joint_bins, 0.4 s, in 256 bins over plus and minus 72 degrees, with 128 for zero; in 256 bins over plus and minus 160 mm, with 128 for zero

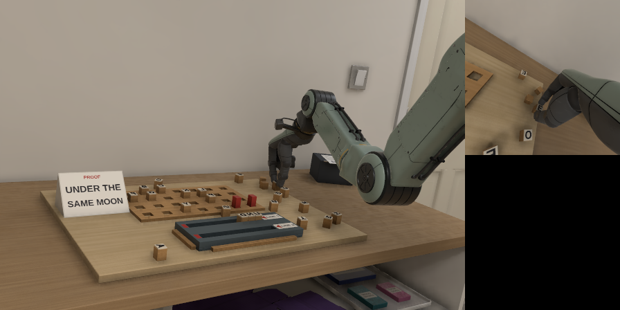R joints 22 30 82 3 -75 -4, 732 -229 47, 0 0 -100, 95 -30 0, 6, tips 20 38 149, 21 73 151, 8 53 90, -13 48 80. Torso joints 661. Camera -211 729 398, 75 -62 -22, -61 -78 12

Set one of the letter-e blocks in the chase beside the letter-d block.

128 128 128 128 128 128 0 129 131 126 128 125 126 128 127 125 128 128 126 128
